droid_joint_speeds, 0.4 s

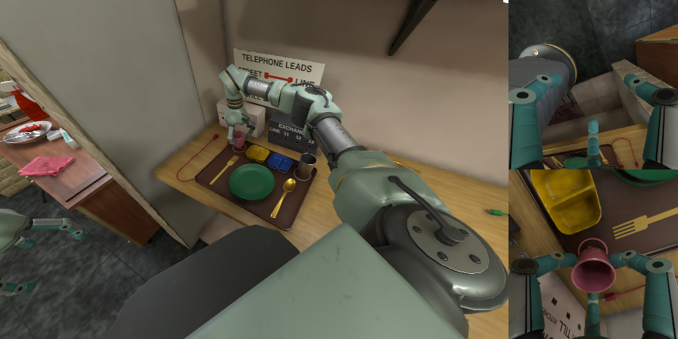R joints 86 32 -84 58 -131 111 103, 632 -289 860, -1 0 -100, 39 92 0, 52, tips 0 -34 138, 29 17 138, -29 16 138. L joints 98 59 -90 120 -121 115 62, 417 289 931, 0 0 -100, 77 63 -1, 101, tips 0 59 147, 51 -30 147, -51 -29 147. Torso joints 294. Base. Head -31 49. Camera 94 -41 1326, 56 -34 -75, -52 -85 0

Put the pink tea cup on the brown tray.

[-0.03, -0.01, 0.01, -0.02, 0.00, -0.03, 0.00, 0.74, 0.000, 0.000, 0.000, 0.000, 0.000, 0.000, 0.000, 0.000, 0.000, 0.00, 0.00, 0.00, 0.00, 0.00, 0.00, 0.00, 0.29, 0.000, 0.000, 0.000, 0.000, 0.000, 0.000, 0.000, 0.000, 0.000, 0.000, 0.000, 0.000, 0.000, 0.00, 0.00]
